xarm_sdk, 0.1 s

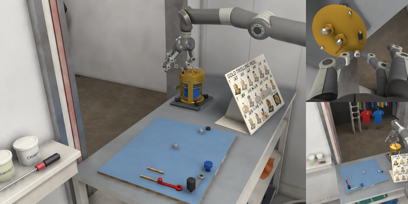R 870 -91 1007, 13 -4 -99, 71 70 6, 16, tips 0 -20 175, 30 95 176, 0 19 178, -30 94 176. Base. Camera 98 1320 1522, 52 -75 -41, -83 -56 -4
arm.set_servo_cartesian([869.7, -90.6, 1006.6, 176.3, 6.9, 134.2])
arm.set_gripper_position(87)
arm.move_thumb(0.0, -19.9, 174.6)
arm.move_index(30.3, 94.6, 176.2)
arm.move_middle(0.0, 19.1, 178.1)
arm.move_ring(-30.3, 94.0, 175.9)
base.move(0.0, 0.0, 0.0)

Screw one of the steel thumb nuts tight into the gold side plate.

arm.set_servo_cartesian([871.1, -89.7, 1004.5, 176.1, 7.4, 140.5])
arm.set_gripper_position(109)
arm.move_thumb(0.0, -22.3, 174.5)
arm.move_index(30.3, 94.5, 176.3)
arm.move_middle(0.0, 21.6, 178.0)
arm.move_ring(-30.3, 94.1, 175.8)
